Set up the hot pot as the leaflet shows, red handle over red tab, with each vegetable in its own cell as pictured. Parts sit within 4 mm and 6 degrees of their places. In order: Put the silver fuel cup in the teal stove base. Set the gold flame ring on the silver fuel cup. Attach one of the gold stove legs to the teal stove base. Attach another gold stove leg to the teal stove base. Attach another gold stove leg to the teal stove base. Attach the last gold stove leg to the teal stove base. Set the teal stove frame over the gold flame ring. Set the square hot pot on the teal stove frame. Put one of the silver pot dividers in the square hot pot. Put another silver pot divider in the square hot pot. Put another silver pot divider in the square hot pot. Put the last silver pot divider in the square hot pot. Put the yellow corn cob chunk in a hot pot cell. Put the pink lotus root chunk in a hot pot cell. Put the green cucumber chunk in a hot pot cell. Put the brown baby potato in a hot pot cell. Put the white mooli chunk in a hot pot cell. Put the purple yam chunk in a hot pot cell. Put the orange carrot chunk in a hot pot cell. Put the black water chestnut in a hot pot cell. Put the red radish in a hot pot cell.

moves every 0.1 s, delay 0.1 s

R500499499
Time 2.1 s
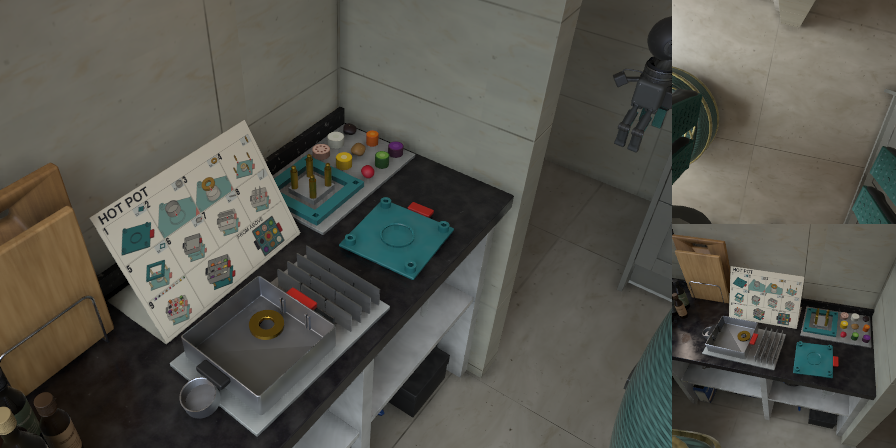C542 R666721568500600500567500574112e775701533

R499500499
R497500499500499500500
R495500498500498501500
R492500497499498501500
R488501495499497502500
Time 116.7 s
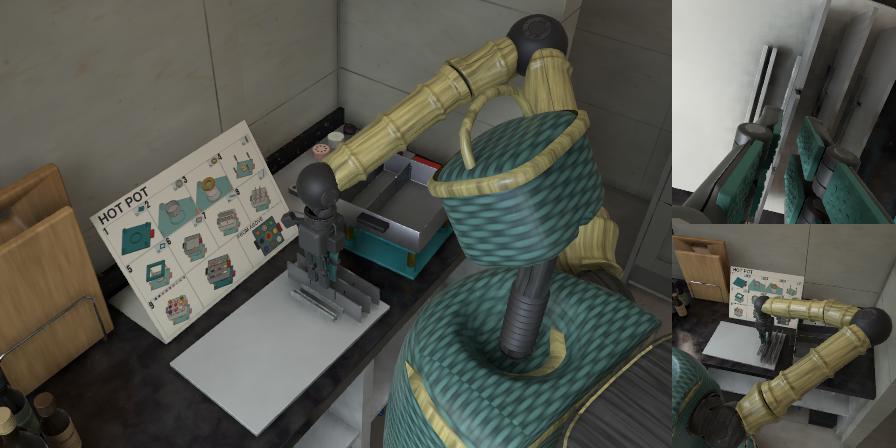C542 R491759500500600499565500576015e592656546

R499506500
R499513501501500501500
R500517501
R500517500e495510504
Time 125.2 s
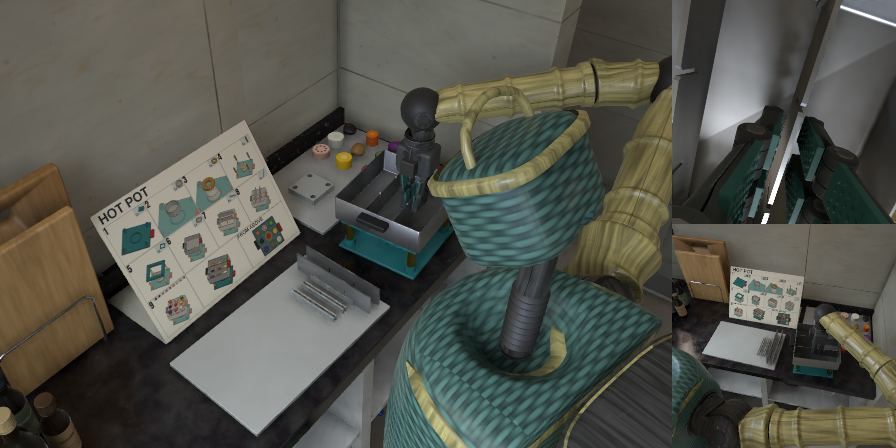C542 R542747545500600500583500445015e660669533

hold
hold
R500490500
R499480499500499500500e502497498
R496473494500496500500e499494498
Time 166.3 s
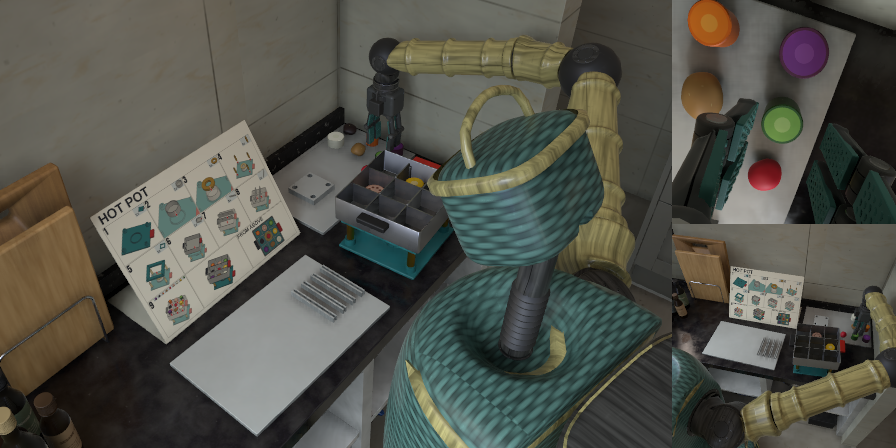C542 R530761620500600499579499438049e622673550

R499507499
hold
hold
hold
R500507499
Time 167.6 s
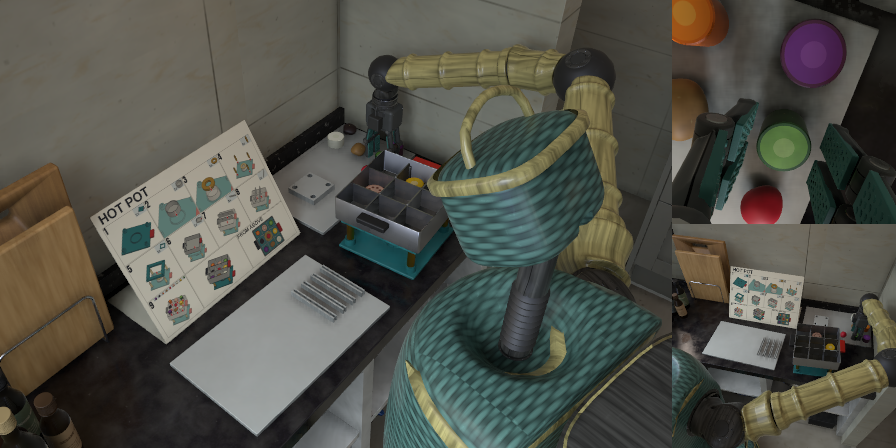C542 R529769620500600500579500438049e621675551

R500499500500500500460
R499500500500500500490
R499500499500500500490
R500499499501500500490
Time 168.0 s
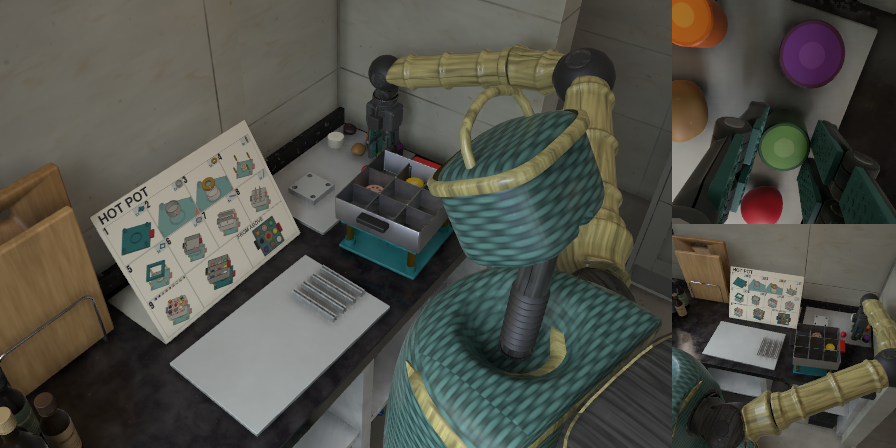C542 R529769620500600500578500438034e621675551

R500499500501500500490
R500500500500500500500
hold
hold
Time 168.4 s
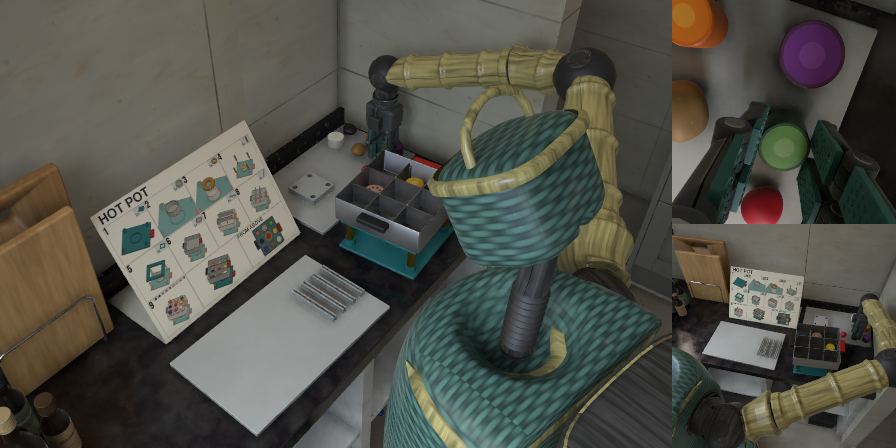C542 R529769620500600500578500438034e621675550

hold
R499489499e503499499
R499477499e504495498
R500463497e505487495
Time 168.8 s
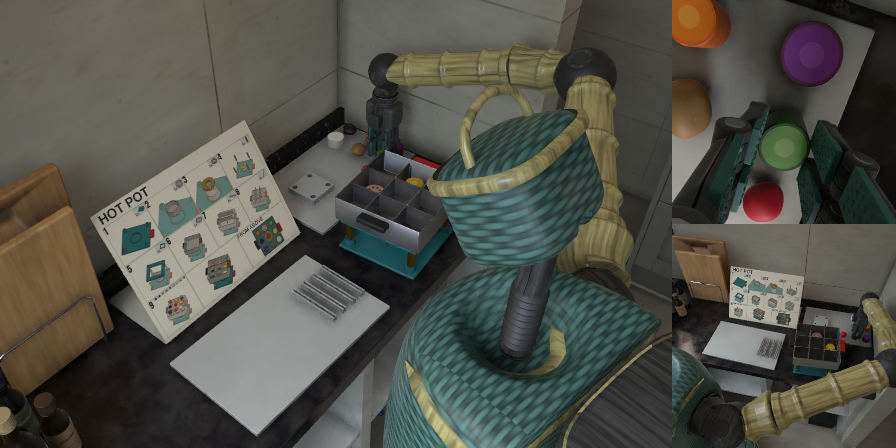C542 R529766620500600500578500438034e621675550

R500453495e506482493
R500448492e507481492
R500448487500499499500e508481492
R500451479e511481490
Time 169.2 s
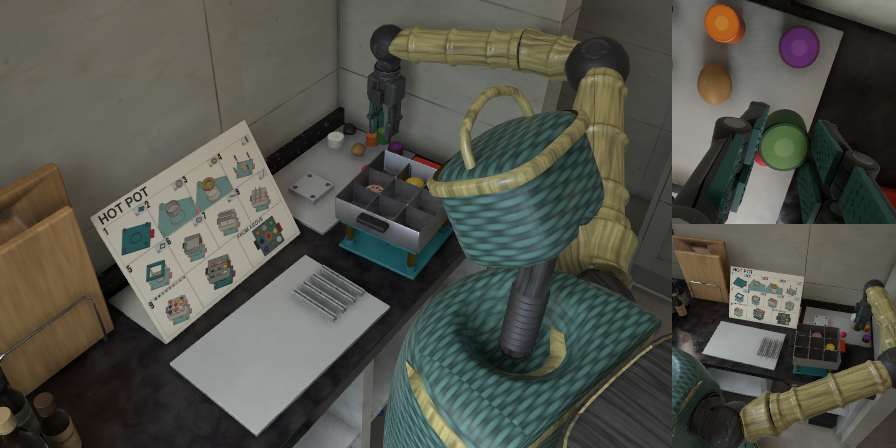C542 R529746618500600501578501438034e625668547

R500455471499499500500e514482489
R500465462499498500500e519486489
R501476454499497500500e521489489
R501488448499497499500e522495490
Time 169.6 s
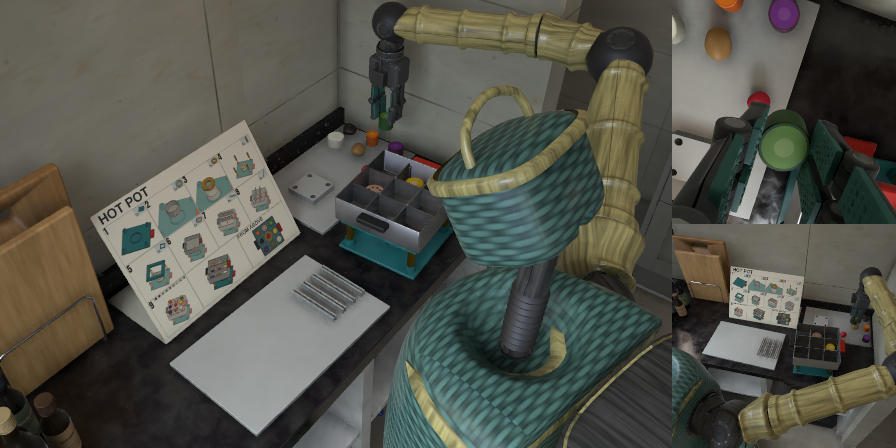C542 R530728601499600501580501440034e634659541

R501496446499498499500e523499491
R500502447499498500500e519500493
R500508451499498500500e516503495
R500515465499498500500
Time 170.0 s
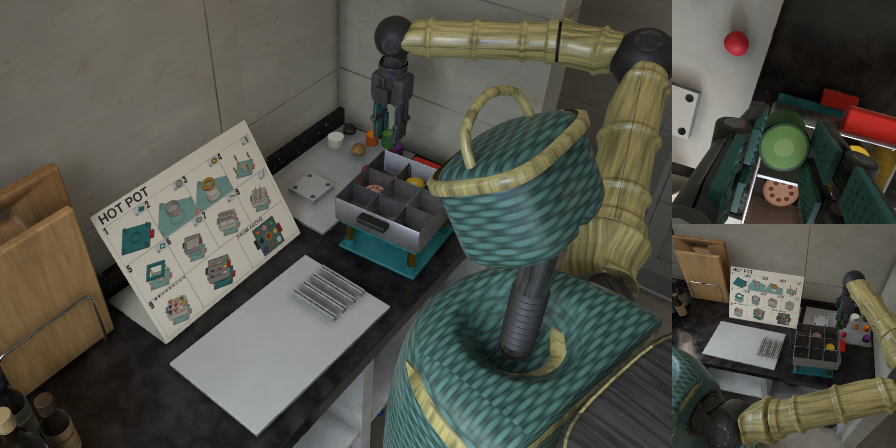C542 R530727581500600501582501443034e641659538

R500522479
R500521491
R500515497
R500507499
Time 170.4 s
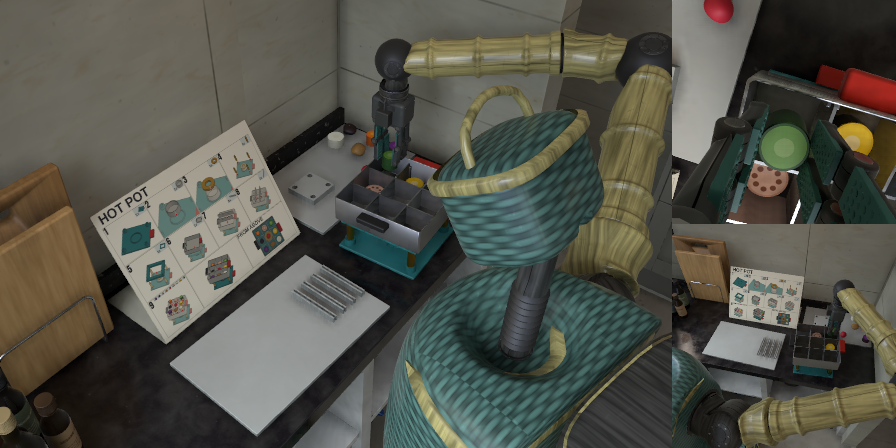C542 R530736573500600500583500444034e644661538

hold
hold
R499506500
R498512500500500499500
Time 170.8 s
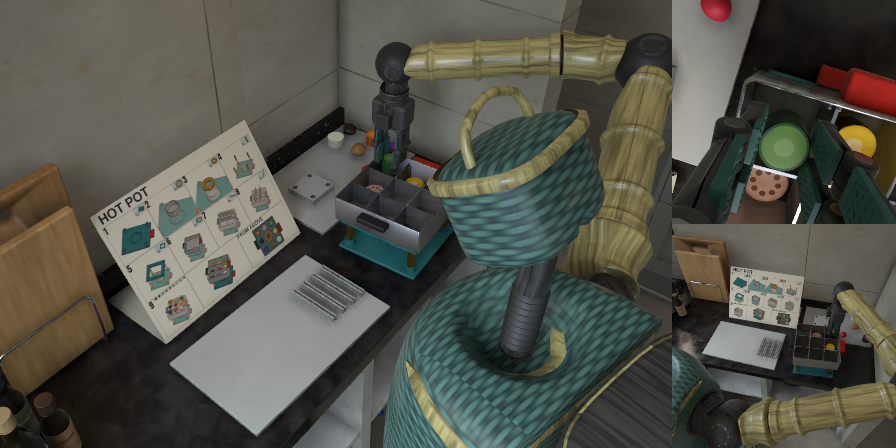C542 R530737573499600500583501444034e644662538

R498514500
R499514500e498506503
R500513499e500507503
R500510499e500505502
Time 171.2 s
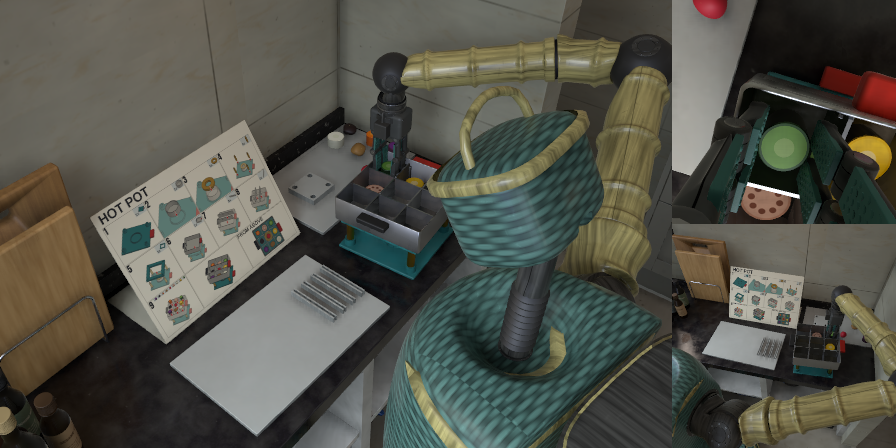C542 R529744573501600500583500444034e643663540

R500505499
hold
hold
R499499500
hold
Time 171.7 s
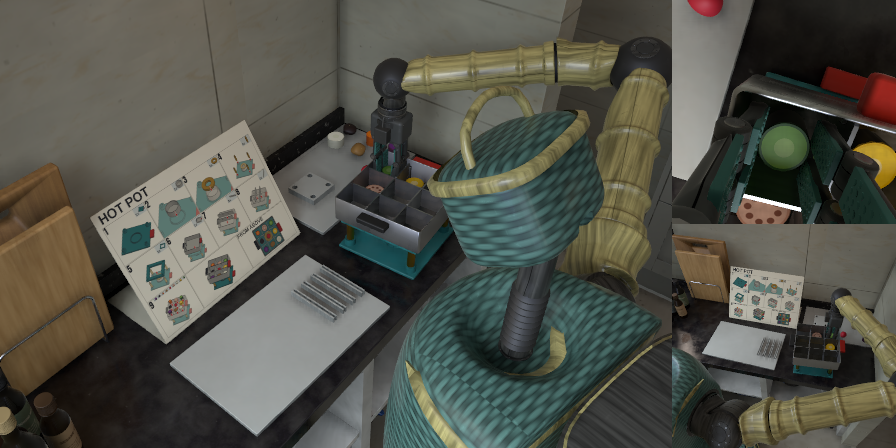C542 R530746573500600500583500444034e643664540

hold
R500499499500500500510
R500499499500500500503
hold
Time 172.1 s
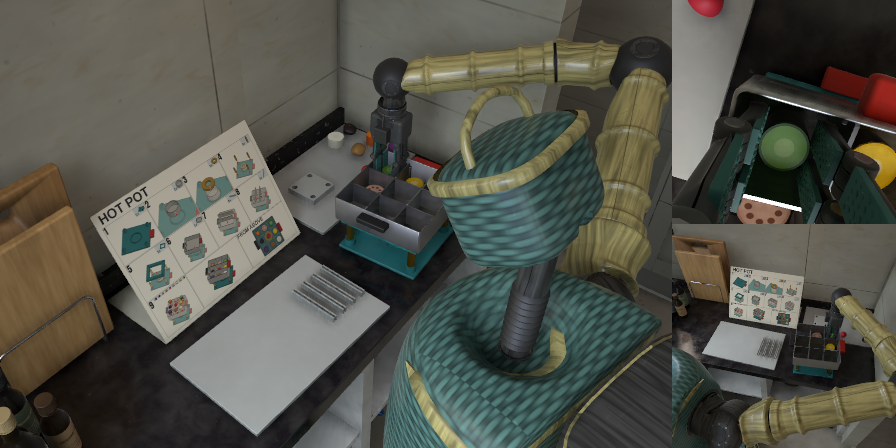C542 R530746573500600500583500444036e643664540

R499499500
hold
hold
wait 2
R499490500
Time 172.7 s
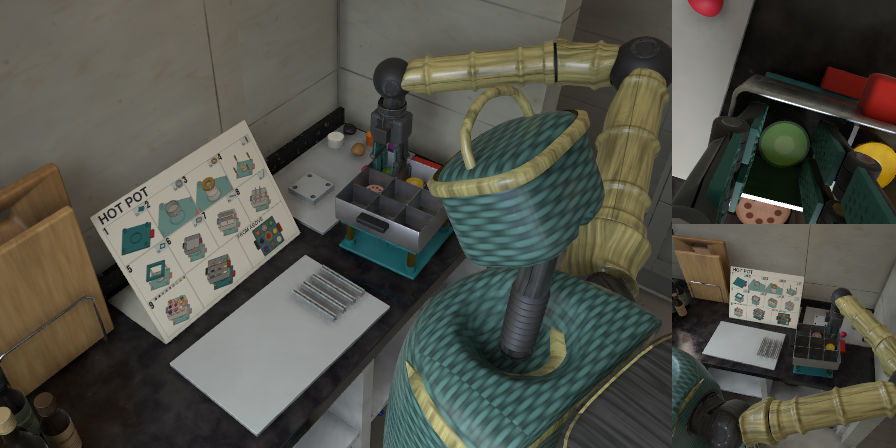C542 R530746573500600500583500444036e643664540

R499480501500500500503
R497469507
R495468516e493491499
R491478531500501500500e484494504
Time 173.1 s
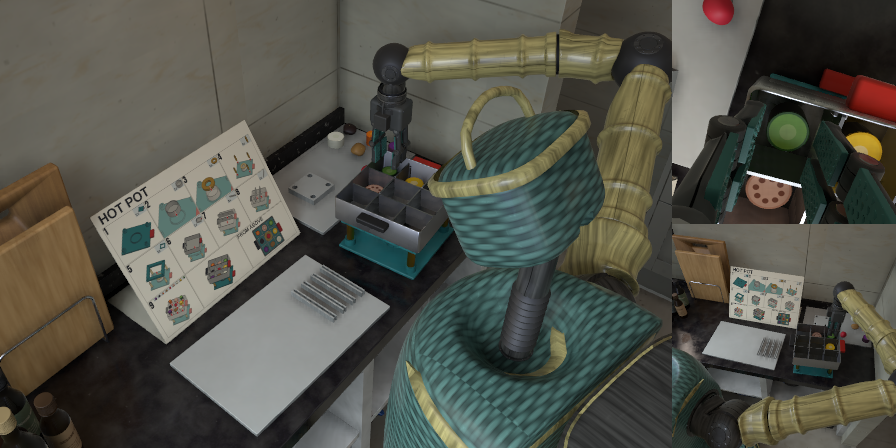C542 R529736576500600500583500444039e642661539

R488490544500502500504e475496508
R486497549500502500500e469498510
R486500549500502500500e469500510
R487501548501502500503e468502510
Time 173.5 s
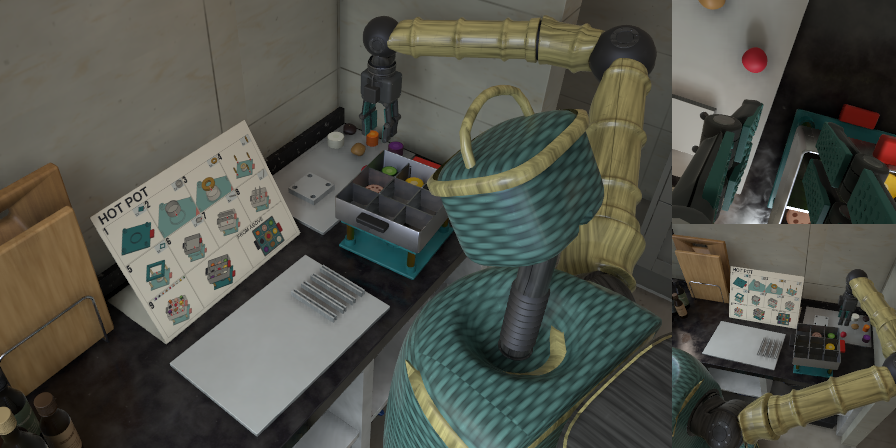C542 R524732595500600499582499442043e633659542

R487503548501502500506e467504510
R487509548501502500500e465507510
R487516546e464510510
R488525541502501500500e468517511
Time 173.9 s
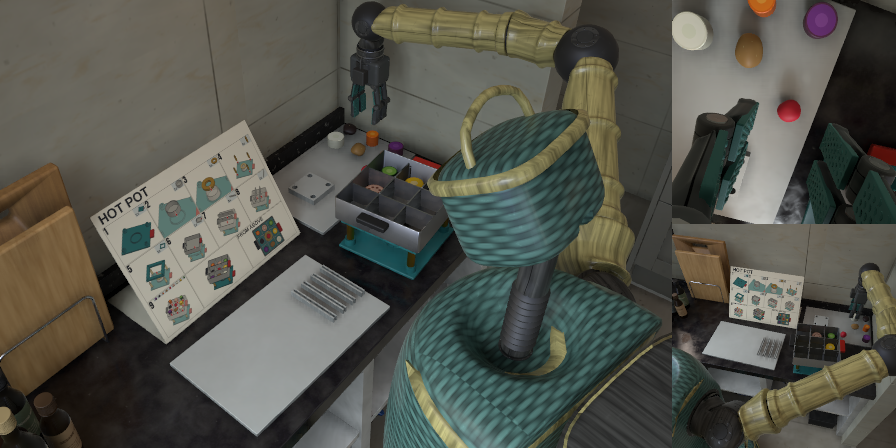C542 R518735616500600498580499440049e617661546

R490533535502502500500
R493540526
R495542517501501501503
R497537510e492519506
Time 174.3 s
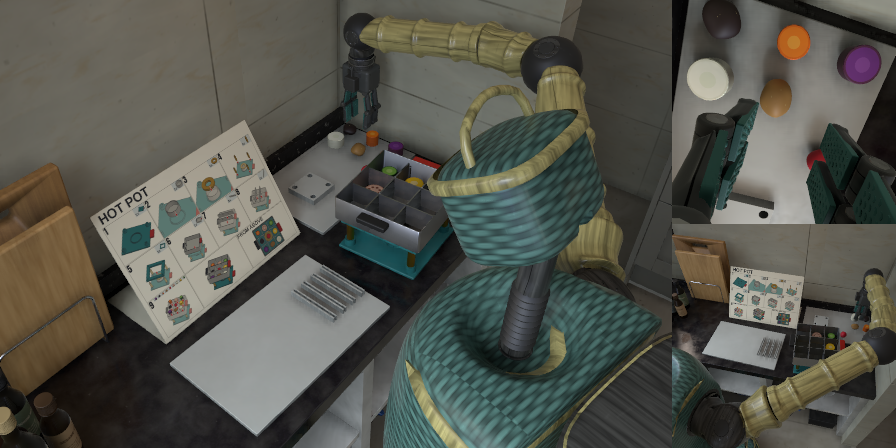C542 R514750630500600499579499438049e604669551

R498530504501500500500e495516505
R499522501
R500514500
hold
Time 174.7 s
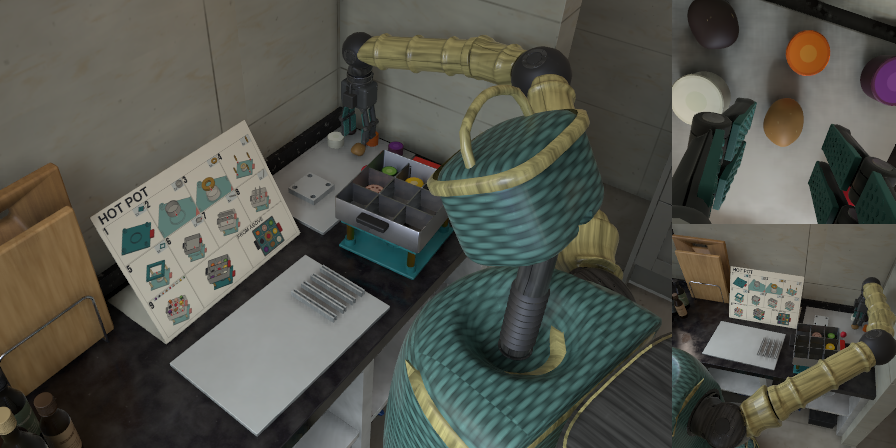C542 R514762632500600499578499438052e601676553

R500501499
hold
hold
R500506500
R500514500501499500500
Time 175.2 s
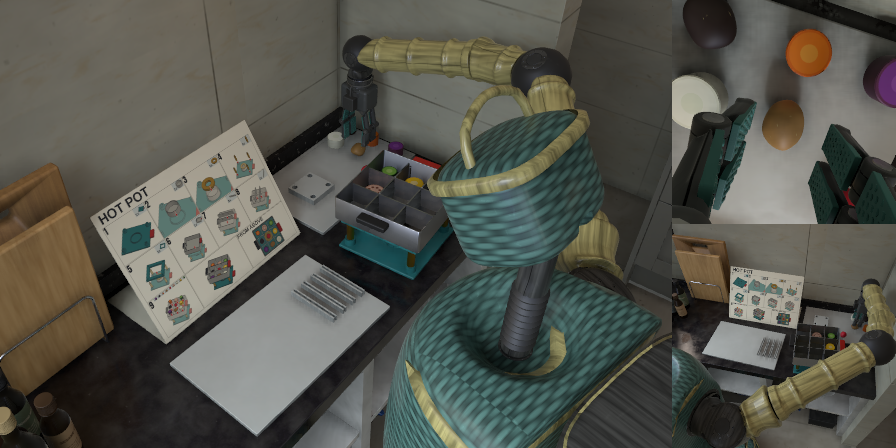C542 R514763632500600500578500438052e601676553

R499518500
R499517500
R499514500
R500510500e500508502
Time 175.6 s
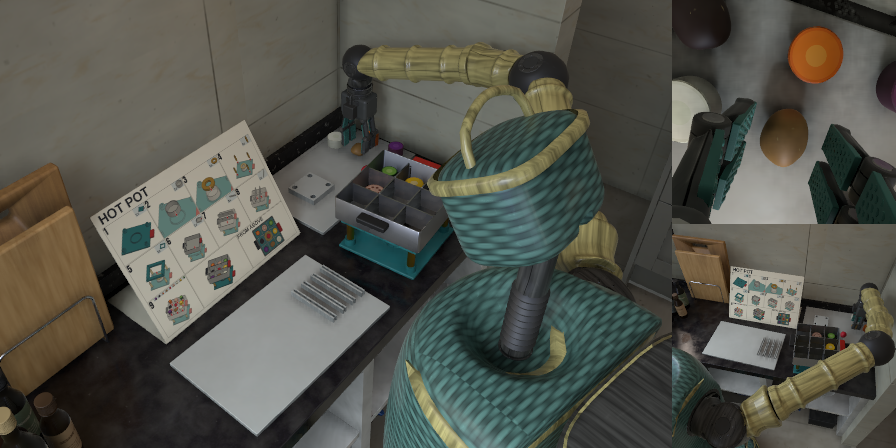C542 R514770632500600500579500439052e600679554

R500505499
hold
hold
R500499500500500500460
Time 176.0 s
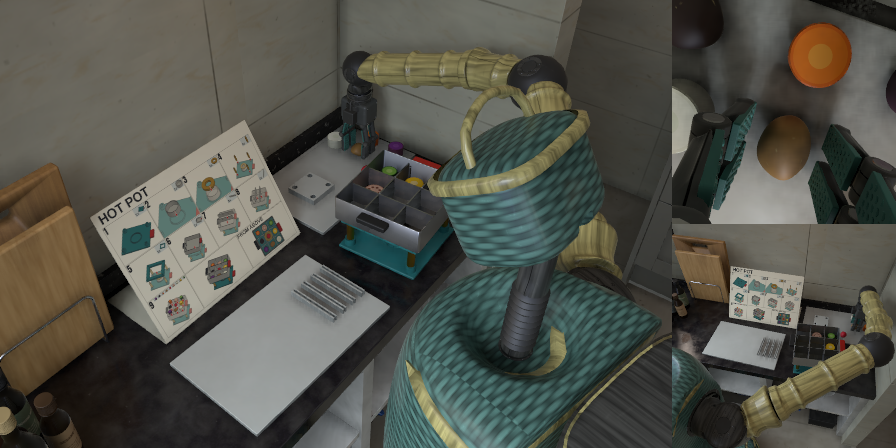C542 R514773632500600500579500439052e600681554

R500499500500500500460
R500499499500500500460
R499499499500500500465
hold
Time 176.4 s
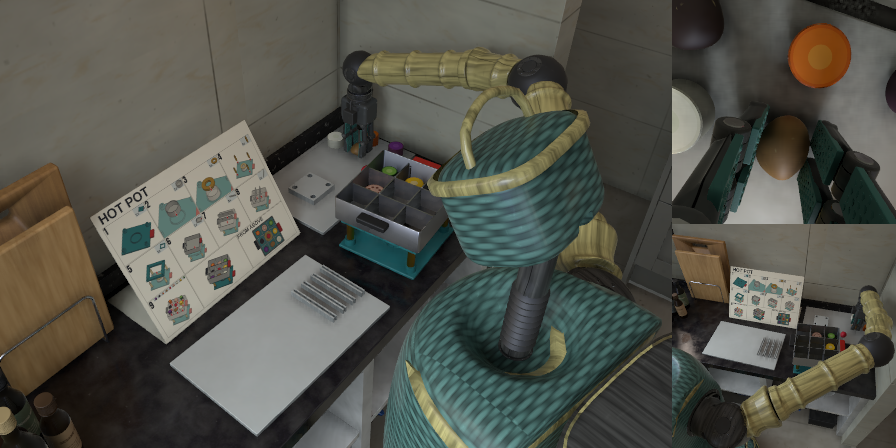C542 R514773632500600500579500439034e600681554

hold
hold
R500490499
R500478499
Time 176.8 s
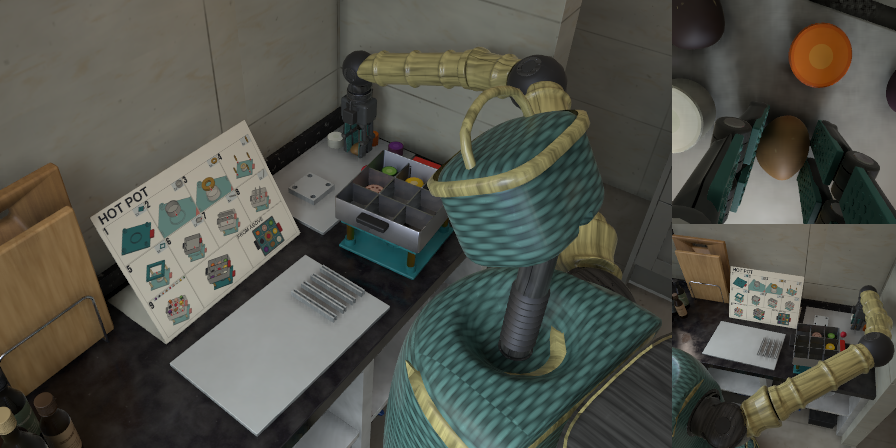C542 R514773632500600500579500439034e600681554

R501464496
R502455492e510481495
R505451487e516479493
R508453481e520477492
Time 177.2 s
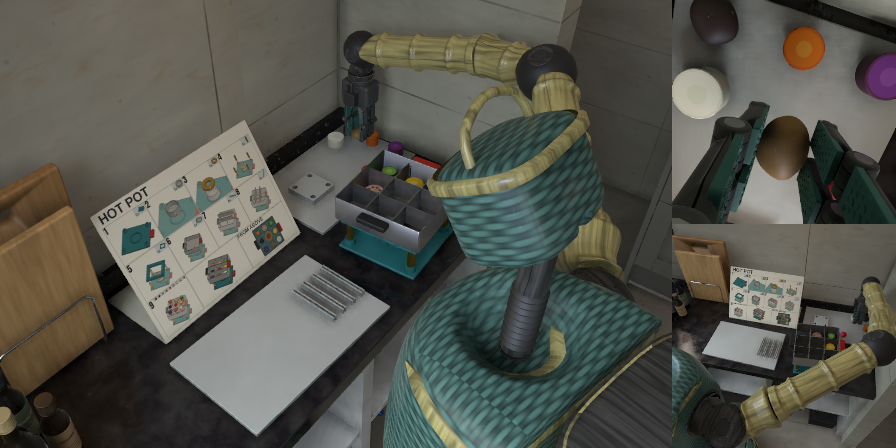C542 R514756630500600501579501439034e603674553

R510457473e526478490
R512461466499499500500e530479489
R515469460e534482488
R517475457499499499500e536487488
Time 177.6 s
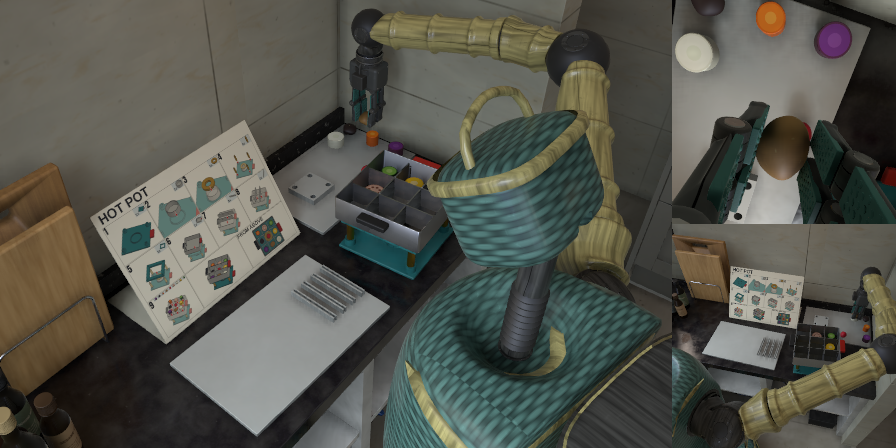C542 R520737615499600501579501439034e619662547

R518483454499499499500e537492488
R518488452499499499500e537495488
R519492450e536498488
R519495450498499499500e535503489
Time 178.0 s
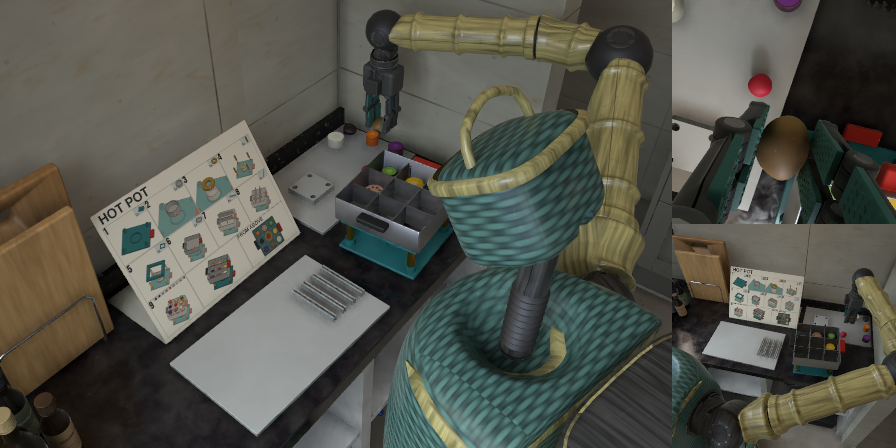C542 R527731597500600501580501440034e631660542

R519498450
R518500450499499500500
R518500450499499500500e532508489
R519500450499499499500e530511490
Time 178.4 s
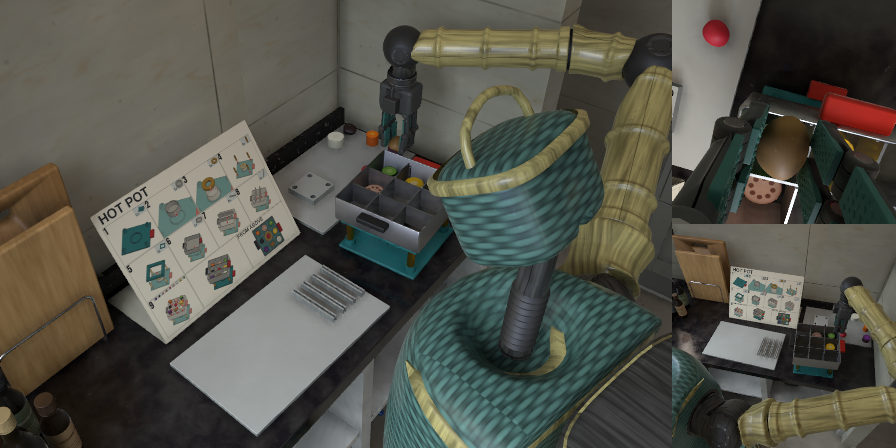C542 R535730575500600501581501442034e647661537

R519501450499499499500e528513490
R519502450498499499500
R518502452498499499500
R517504455499499499500
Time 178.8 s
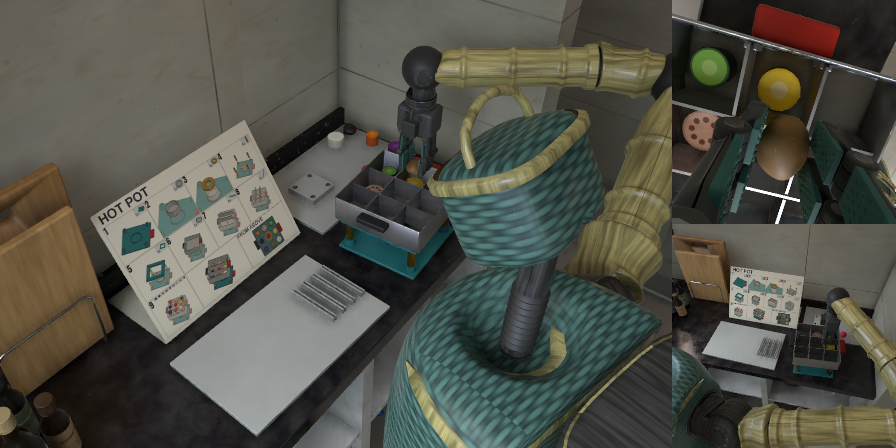C542 R543730554500600501582500443034e660666532

R513509463
R510513473499499500500
R505515486e506512500
R502512495e501509502
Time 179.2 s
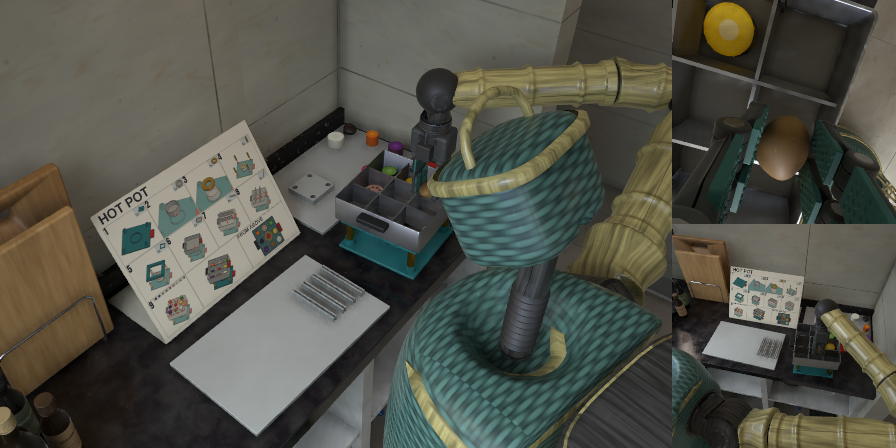C542 R549734540500600501583500444034e668671529

R500507499
hold
hold
hold
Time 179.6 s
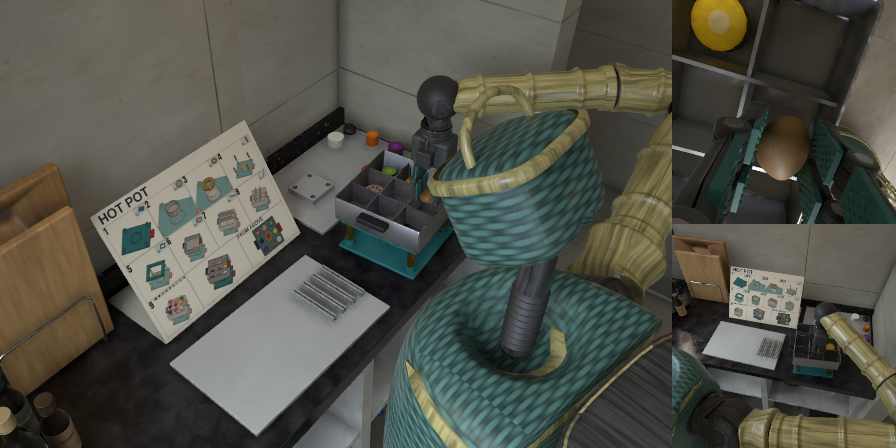C542 R549737539500600500583500444034e669674529

R499505500
R498510501
R499513500
R500513499
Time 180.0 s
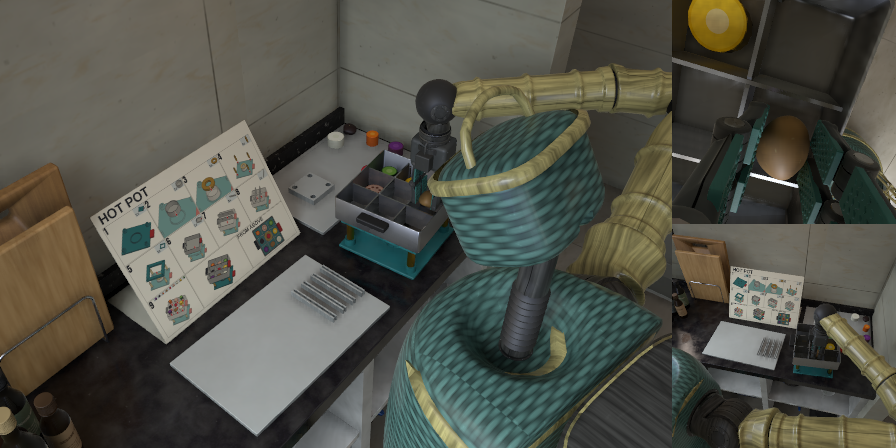C542 R549740540501600500583500444034e668674530

R500510499
R499508500
hold
hold
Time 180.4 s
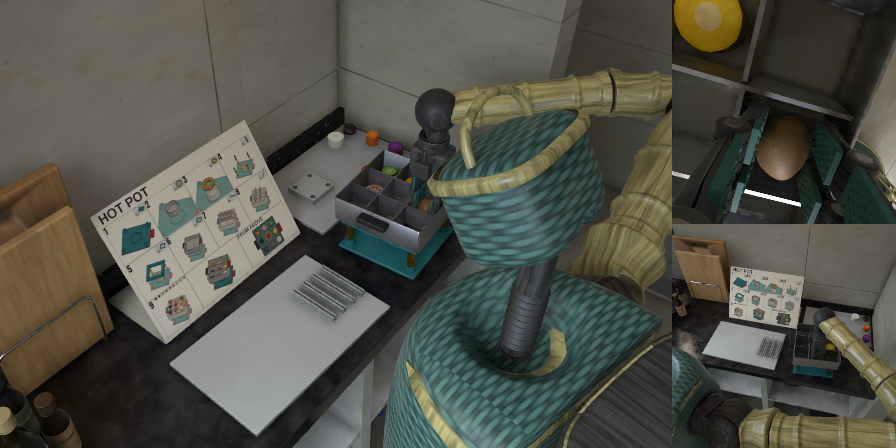C542 R549745540500600500583500444034e668675530

hold
R500500499500500500510
R500500499500500500503
hold
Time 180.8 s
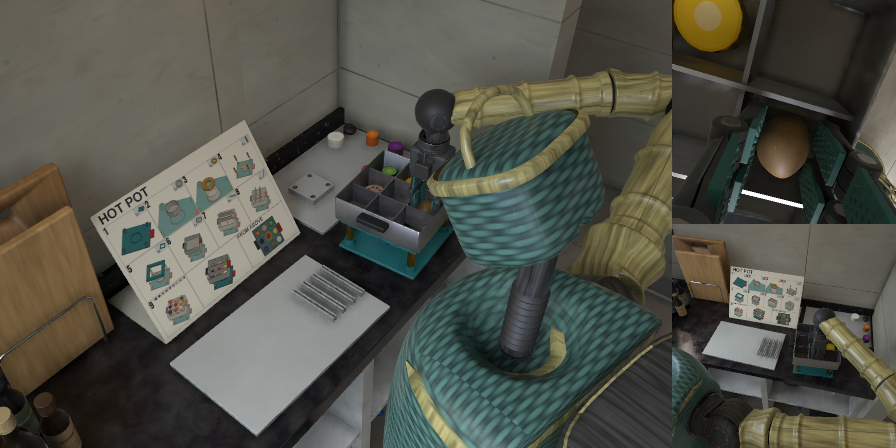C542 R548744540500600500583500444040e668675530

hold
hold
hold
hold
R500490500
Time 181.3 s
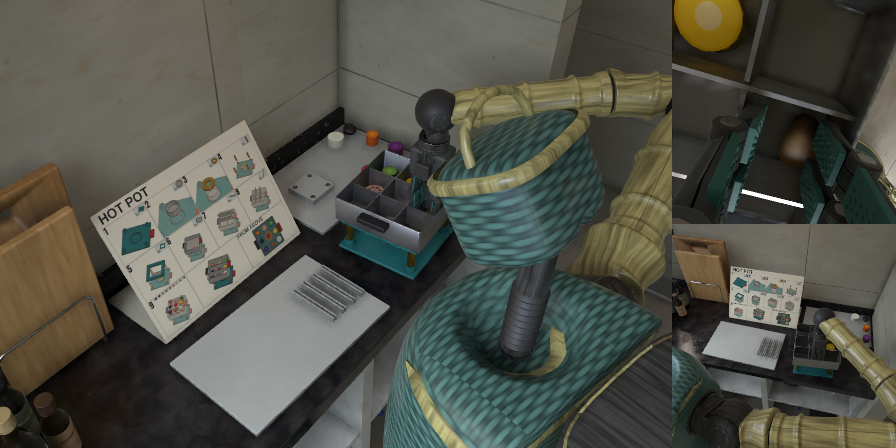C542 R549744540500600500583500444037e668675530

R499480501500500500503
R494472509500501500503
R489471521e487486503
R483480534
